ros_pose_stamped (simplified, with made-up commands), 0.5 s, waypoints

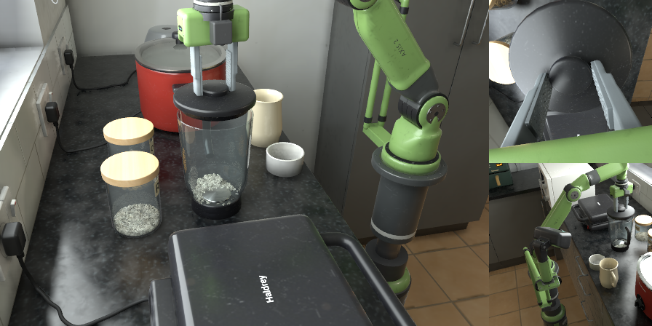R 470 50 250, 0 0 -100, -99 -17 0, 50. Camera 599 782 547, -21 -83 -52, -97 23 2
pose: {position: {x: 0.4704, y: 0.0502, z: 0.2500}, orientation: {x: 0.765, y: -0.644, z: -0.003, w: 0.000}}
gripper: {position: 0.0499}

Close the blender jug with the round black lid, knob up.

pose: {position: {x: 0.4708, y: 0.0511, z: 0.2380}, orientation: {x: 0.765, y: -0.643, z: -0.002, w: -0.001}}
gripper: {position: 0.0401}
